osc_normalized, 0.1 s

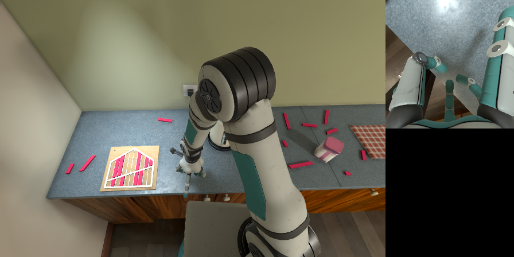R 362 217 68, -1 1 -100, 15 -99 -1, 27, tips 0 -21 133, 112 -36 130, 12 18 133, -13 17 132, -113 -36 129. Base. Camera 15 193 905, 59 3 -81, 6 -100 0

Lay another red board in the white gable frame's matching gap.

[0.008, -0.175, 0.002, 0.000, 0.000, 0.000, 0.66, 0.000, 0.000, 0.000, 0.000, 0.000, 0.000, 0.000, 0.000, 0.000, 0.000, 0.000, 0.000, 0.000, 0.000, 0.000, 0.000, 0.000, 0.000]
